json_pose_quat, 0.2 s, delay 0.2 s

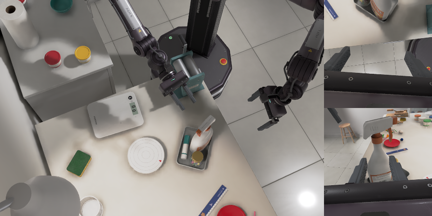R 598 200 226, 43 87 -24, 90 -44 0, 43. L 524 448 252, 26 -31 -92, -77 -64 0, 110. Camera 1164 353 1532, -35 -16 -92, -46 89 2
{"right": {"position": [0.598, 0.200, 0.226], "rotation": [0.326, -0.671, -0.415, -0.521], "gripper": 0.043}, "left": {"position": [0.524, 0.448, 0.252], "rotation": [0.088, 0.887, -0.413, 0.186], "gripper": 0.110}}

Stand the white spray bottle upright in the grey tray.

{"done": true}
